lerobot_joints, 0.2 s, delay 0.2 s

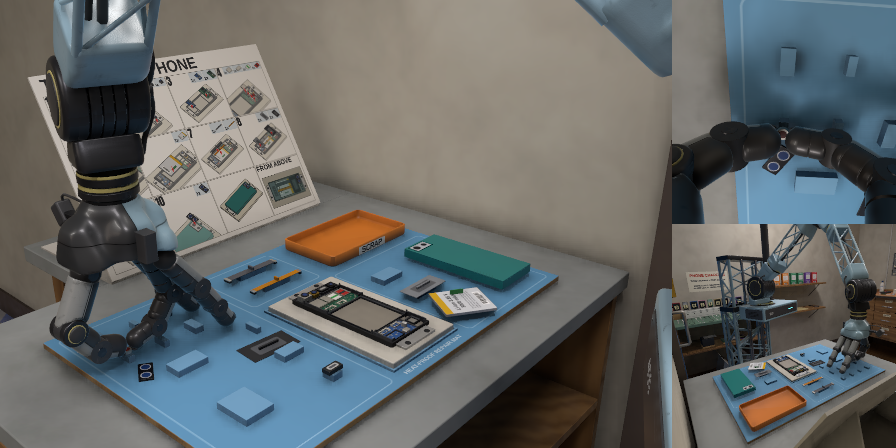R joints -8 43 -28 107 32 38 71, 685 -150 886, 0 1 -100, -36 -93 -1, 2, tips 0 -15 158, 30 112 167, 0 11 160, -30 114 166. Torso joints 527. Camera 226 430 1308, 33 -87 -37, -94 -35 0
{"j1.pos": -7.7, "j2.pos": 43.3, "j3.pos": -28.0, "j4.pos": 106.7, "j5.pos": 32.2, "j6.pos": 38.1, "j7.pos": 71.1, "grip.pos": 2, "thumb_x.pos": 0.0, "thumb_y.pos": -14.6, "thumb_z.pos": 158.1, "index_x.pos": 30.3, "index_y.pos": 112.0, "index_z.pos": 167.4, "middle_x.pos": 0.0, "middle_y.pos": 11.2, "middle_z.pos": 160.4, "ring_x.pos": -30.3, "ring_y.pos": 114.2, "ring_z.pos": 165.7, "t1.pos": 526.8}

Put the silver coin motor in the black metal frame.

{"j1.pos": -6.4, "j2.pos": 40.5, "j3.pos": -27.9, "j4.pos": 109.4, "j5.pos": 30.5, "j6.pos": 37.7, "j7.pos": 67.2, "grip.pos": 0, "thumb_x.pos": 0.0, "thumb_y.pos": -11.9, "thumb_z.pos": 156.9, "index_x.pos": 30.3, "index_y.pos": 116.7, "index_z.pos": 163.5, "middle_x.pos": 0.0, "middle_y.pos": 7.7, "middle_z.pos": 158.1, "ring_x.pos": -30.3, "ring_y.pos": 114.0, "ring_z.pos": 165.9, "t1.pos": 526.8}
